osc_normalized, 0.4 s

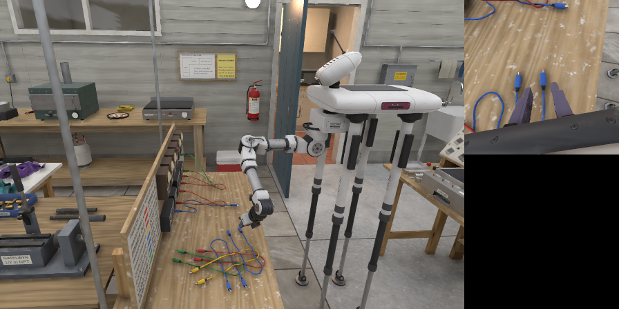R 633 253 66, 28 -57 -78, -91 -42 -2, 32. Base. Camera 806 1383 889, -9 -92 -37, -100 9 1

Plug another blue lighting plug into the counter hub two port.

[-0.050, 0.016, -0.017, 0.004, 0.000, -0.042, 0.42, 0.000, 0.000, 0.000]
